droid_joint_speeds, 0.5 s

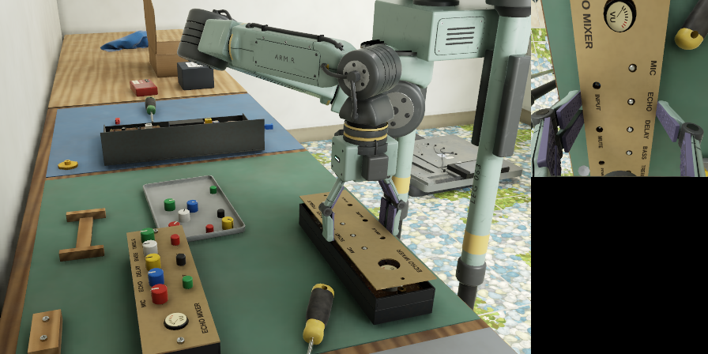R joints 26 107 -70 144 115 -87 32, 389 208 68, 0 1 -100, 100 -2 0, 90. Torso joints 561. Base. Camera 754 891 487, -27 -88 -40, -95 30 -1

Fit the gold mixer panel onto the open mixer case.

[-0.01, -0.02, -0.07, 0.03, -0.07, 0.03, 0.01, 0.33, 0.000, 0.000, 0.000, 0.000]
